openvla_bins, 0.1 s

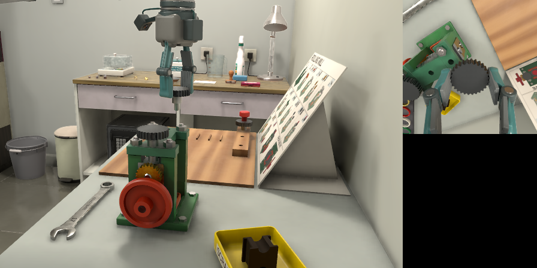R -47 -87 720, -3 96 28, 59 -21 78, 48. Base. Camera 336, 3 -96 -28

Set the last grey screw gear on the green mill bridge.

125 134 124 129 118 125 103 128 128 128
